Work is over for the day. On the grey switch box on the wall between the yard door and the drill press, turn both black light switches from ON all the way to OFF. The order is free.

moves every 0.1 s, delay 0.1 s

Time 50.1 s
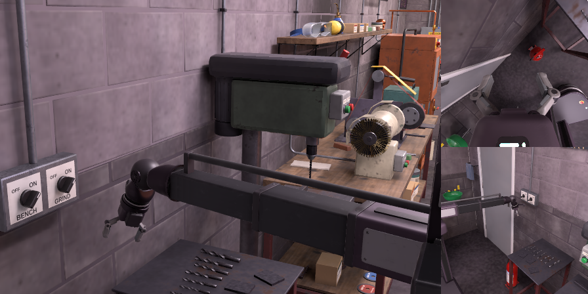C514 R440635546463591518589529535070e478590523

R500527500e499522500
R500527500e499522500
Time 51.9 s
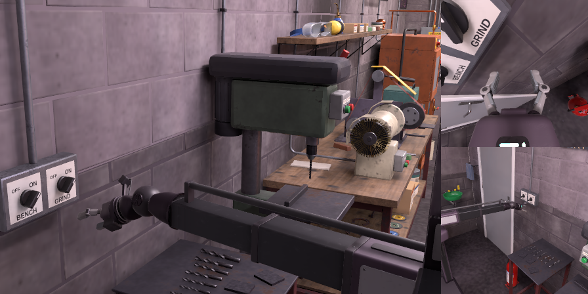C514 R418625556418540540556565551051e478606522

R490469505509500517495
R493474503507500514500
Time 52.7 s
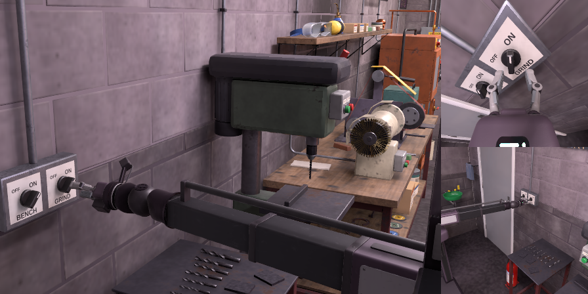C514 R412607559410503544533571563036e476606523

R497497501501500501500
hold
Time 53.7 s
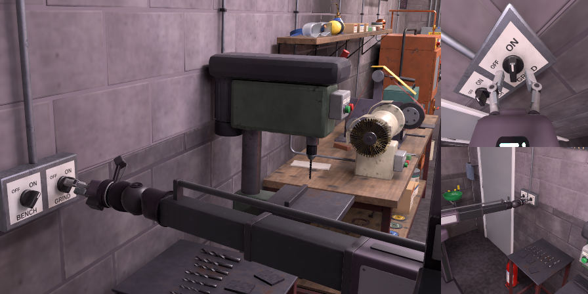C514 R407606561410501544532570563036e472606525

R498499502
hold
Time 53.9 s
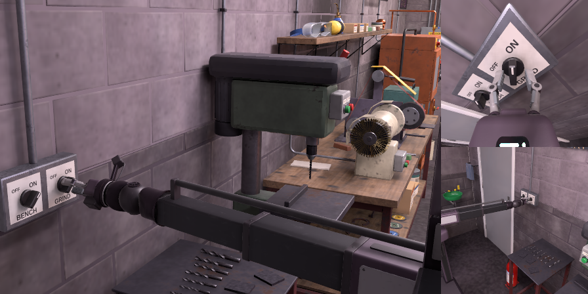C514 R406606562410501544532571563036e470606526

R500500500
R501500500500500500465
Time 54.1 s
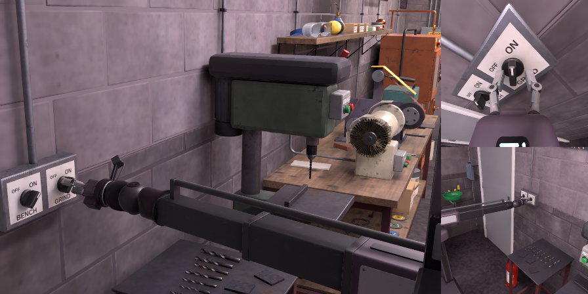C514 R406606562410501544532571563036e470606526

hold
R500500500
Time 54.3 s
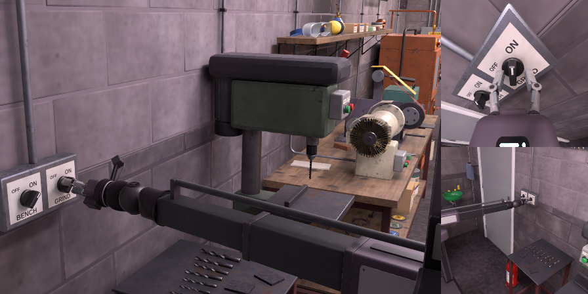C514 R406606562410501544532570563033e470606526

hold
hold
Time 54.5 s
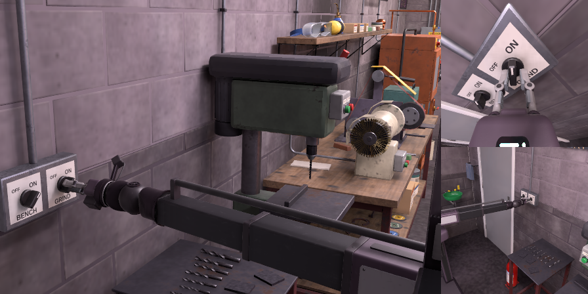C514 R406606561410501544532571563014e470606526

hold
R501501502501500499500
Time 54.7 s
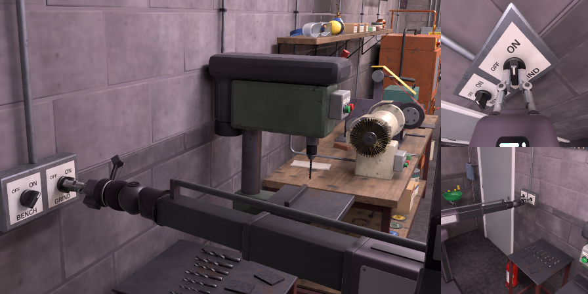C514 R406606561410501544532571563012e470606526

R501501502508500496500
R501501502518500491500
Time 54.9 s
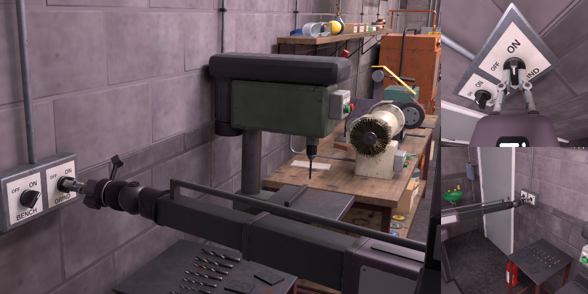C514 R406606561410500544532569565012e470606526

R501501502529500485500
R501501502537500481500
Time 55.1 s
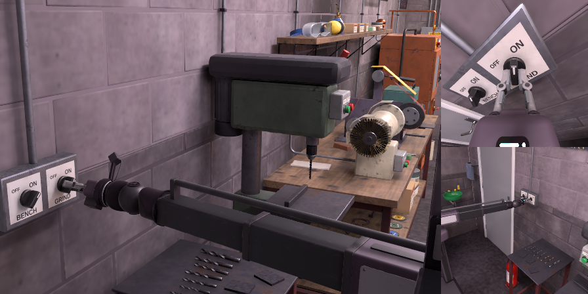C514 R406606561410500544537554576012e470606526

R501501502541500479500
R500501502542500478500
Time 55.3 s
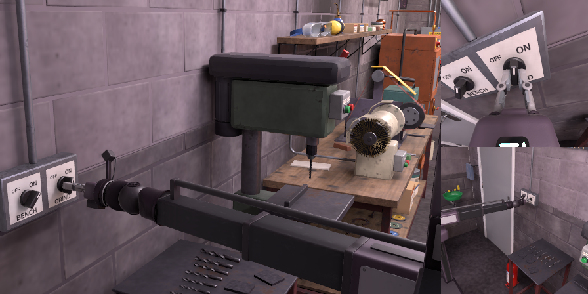C514 R406606561410500544543524587012e470606526

R500501502542500478500
R500501501541500479500
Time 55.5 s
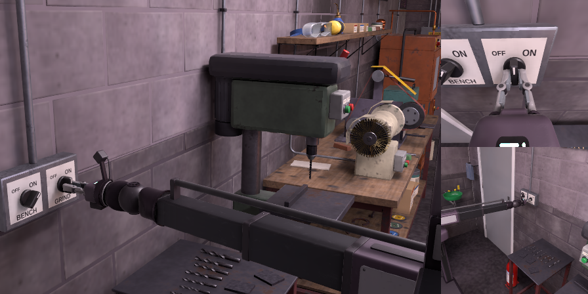C514 R406606561410500544544488589012e470606526

R500501501536500481500
R500501501530500484500
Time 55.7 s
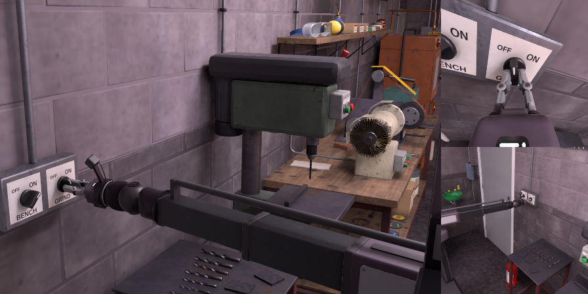C514 R406606561410500544540456581012e470606526

R500501501522500488500
R500501501515500492500
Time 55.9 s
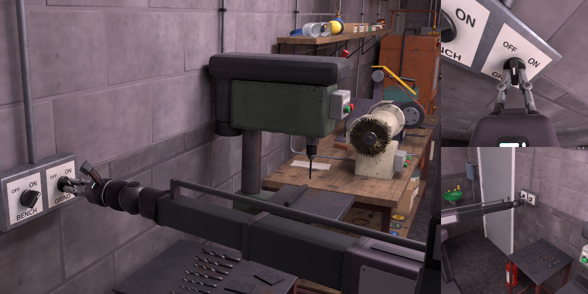C514 R406606562410500544534437570012e470606526

R500501501508500495500
R500501501503500498500
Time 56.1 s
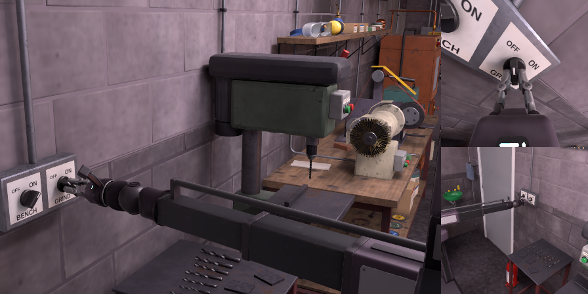C514 R406606562410500545531430564012e470606526

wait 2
R500500501500500500500
hold
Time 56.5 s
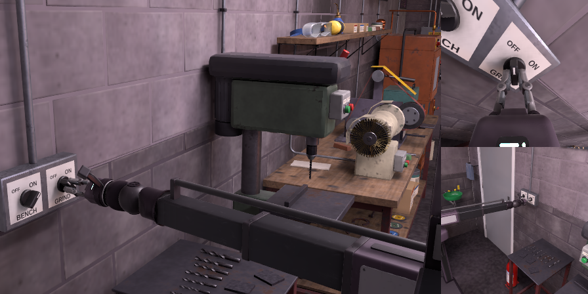C514 R406606562410500544531429563012e470606526

hold
hold
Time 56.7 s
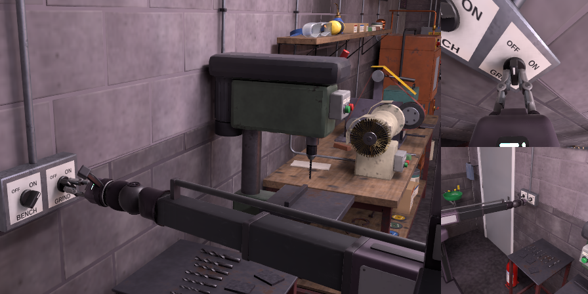C514 R406606562410500544532430564012e470606526

R500500500500500500500
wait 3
R500500501500500500510
R500500501500500500509
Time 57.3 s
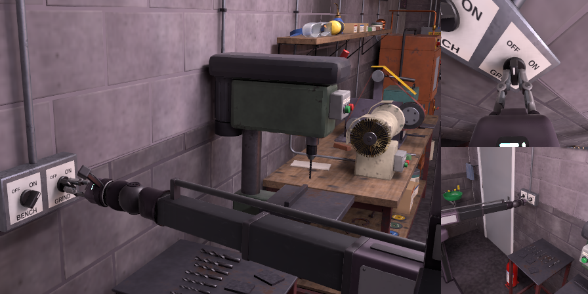C514 R406606562410500544532430564012e470606526

R500500500
hold
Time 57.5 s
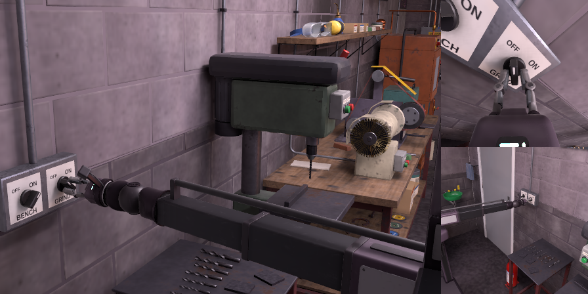C514 R406606562410500545532430564021e470606526

R500500500500500500514
R505501495498500501500
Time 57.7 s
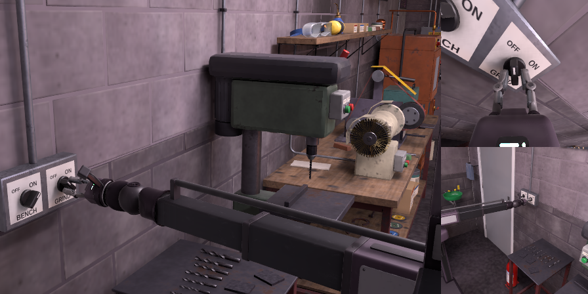C514 R406606562410500544532430564021e470606526

R511501487493500503500
R511500479483500508500
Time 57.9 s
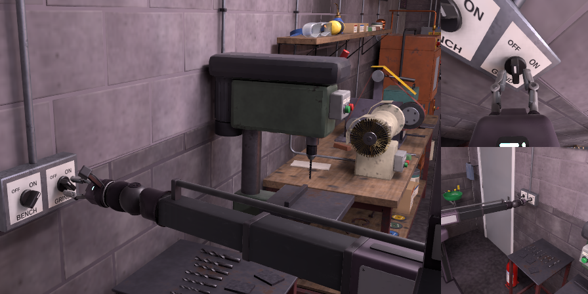C514 R408606560410501544532432566033e471606525

R506500475473500513500
R499501474468500516500
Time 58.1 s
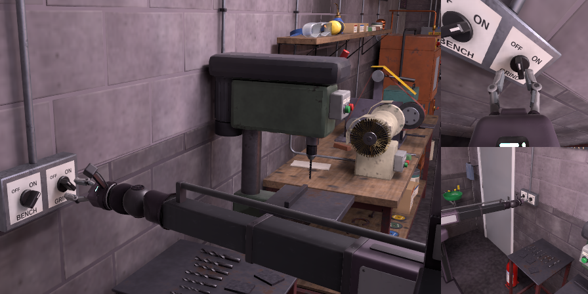C514 R410606555410501544537446576035e474606521

R495500475467500517500
R492500477467501517500
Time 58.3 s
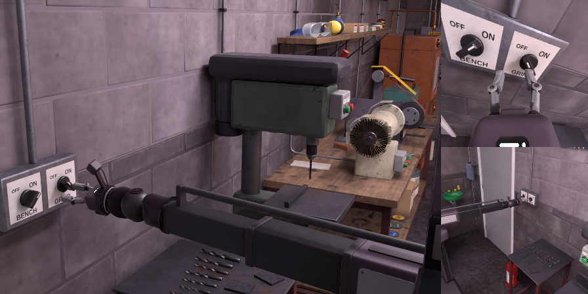C514 R409606549410501544542471586035e474606516

R491500478467501516500
R489500479467500517500
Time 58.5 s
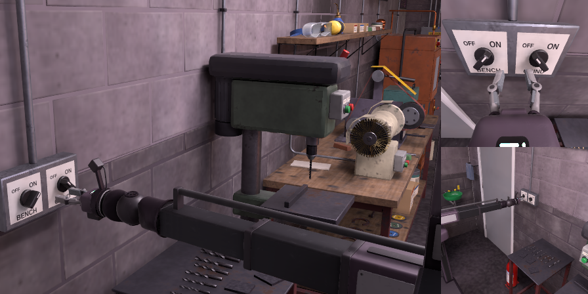C514 R408606544411501545545499589035e473606511

R488500480466500517500
R486500481467500517500
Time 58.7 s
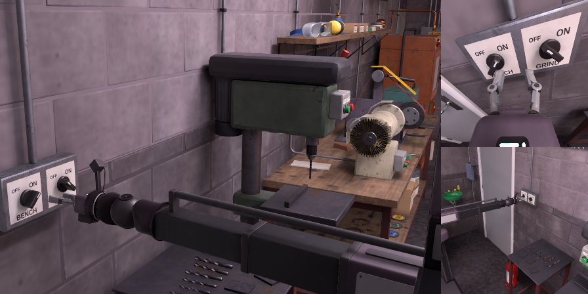C514 R405606539410501544543527586035e471606507

R484499482469500516500
R485499488476500512500
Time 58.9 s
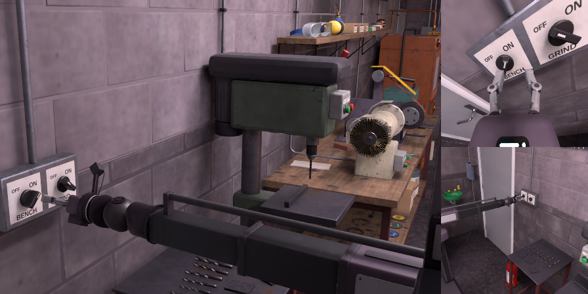C514 R402606535410501544538553576035e468606503

R488500494485500508500
R493500498492500504500
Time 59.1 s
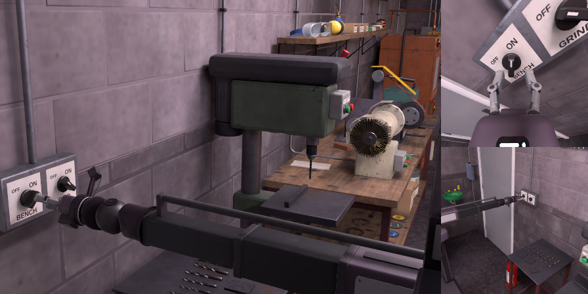C514 R399606533410501544533567567035e465606500

hold
hold
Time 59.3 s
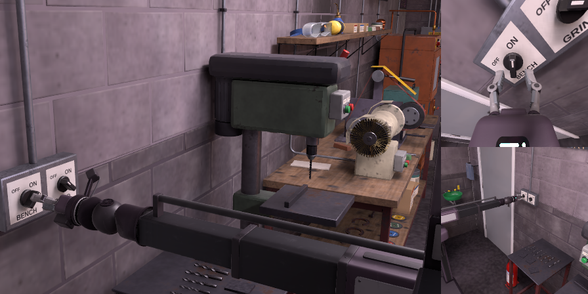C514 R398606532410501544532571563035e463606500

R500500500500500500500
hold
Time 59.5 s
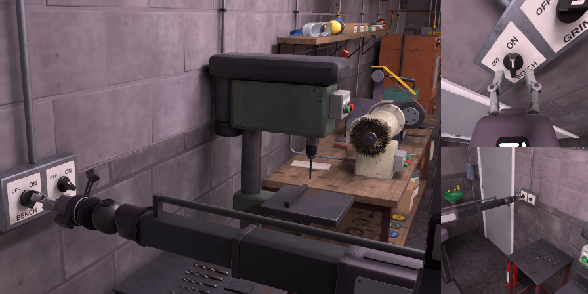C514 R398606532410501544532571563035e463606500

R498500502
R493499505
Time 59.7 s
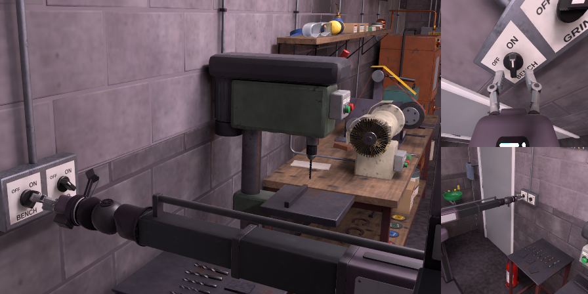C514 R397606532410501544532571563035e463606500

R488500507
R490500505
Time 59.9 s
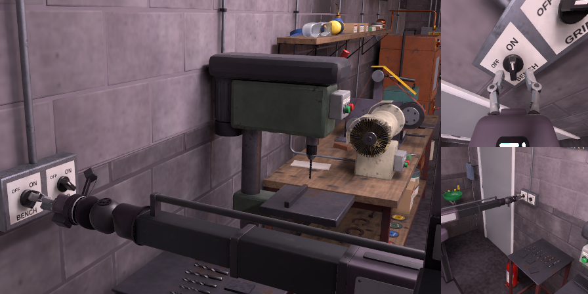C514 R395606534410501544532571563035e462606501

R494500503
hold
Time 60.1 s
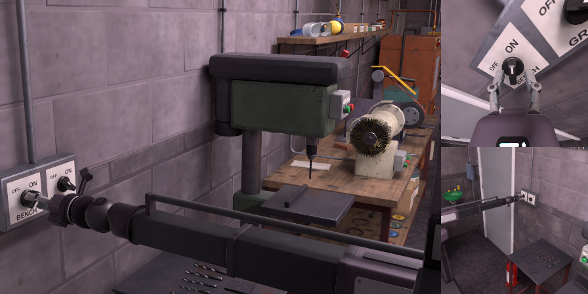C514 R393606535410501544532571563035e459606502

hold
R500500500500500500465
